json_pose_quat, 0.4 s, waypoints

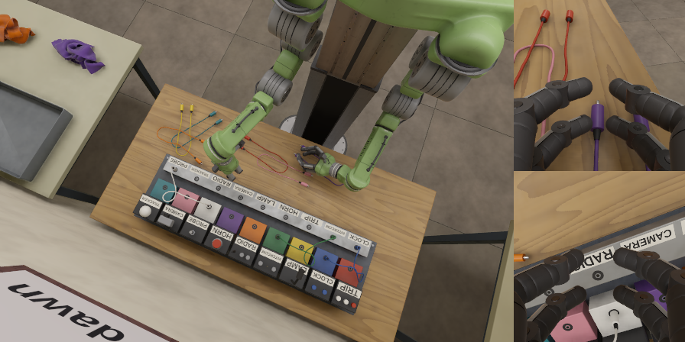R 439 -272 165, 0 0 -100, 34 94 0, 23, tips 18 -20 147, 18 20 147, -18 20 146, -18 -20 147. L 237 -34 48, -20 -86 -46, -97 22 0, 13, tips 18 15 145, 18 -14 145, -18 -13 145, -18 14 145. Base. Camera 654 -60 1237, -23 -10 -97, -40 92 0
{"right": {"position": [0.439, -0.272, 0.165], "rotation": [0.000, 0.173, 0.985, 0.002], "gripper": 0.023, "thumb": [0.018, -0.020, 0.147], "index": [0.018, 0.020, 0.147], "middle": [-0.018, 0.020, 0.146], "ring": [-0.018, -0.020, 0.147]}, "left": {"position": [0.237, -0.034, 0.048], "rotation": [0.407, 0.533, -0.668, 0.322], "gripper": 0.013, "thumb": [0.018, 0.015, 0.145], "index": [0.018, -0.014, 0.145], "middle": [-0.018, -0.013, 0.145], "ring": [-0.018, 0.014, 0.145]}, "base": [0.000, 0.000, 0.000]}

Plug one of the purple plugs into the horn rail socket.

{"right": {"position": [0.439, -0.273, 0.165]}, "left": {"position": [0.238, -0.033, 0.024], "rotation": [0.416, 0.526, -0.664, 0.330], "gripper": 0.017, "thumb": [0.018, 0.016, 0.146], "index": [0.018, -0.017, 0.147], "middle": [-0.018, -0.017, 0.147], "ring": [-0.018, 0.016, 0.146]}}
